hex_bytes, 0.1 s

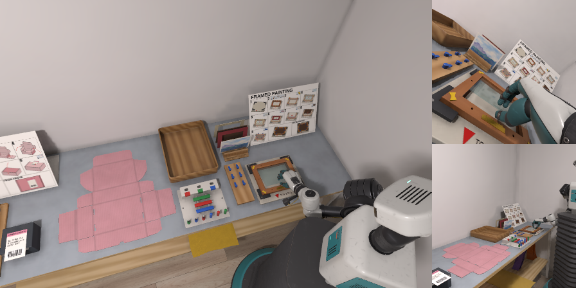R 408 1238 656, -15 90 40, -30 -43 85, 11, tips 16 29 126, 23 54 124, 6 56 124, -11 43 56, -22 42 51. Base. Camera 1292, 5 82 57, 100 -6 0

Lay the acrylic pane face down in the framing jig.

7F87FD8008B78077FEB1780080080080083C80C8007F080D8007F383380D7E6826800800800
